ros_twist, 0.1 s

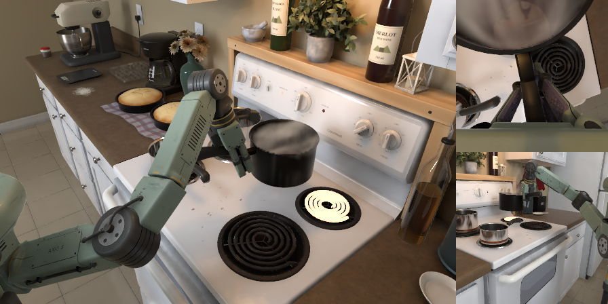R 539 -519 169, 8 -34 -94, -90 -43 8, 4. Camera -185 -584 681, 83 12 -54, 14 -99 -1

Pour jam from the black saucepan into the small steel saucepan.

twist: {linear: {x: 0.041, y: 0.160, z: 0.044}, angular: {x: -0.24, y: 0.24, z: 0.99}}
gripper: {position: 0.000}
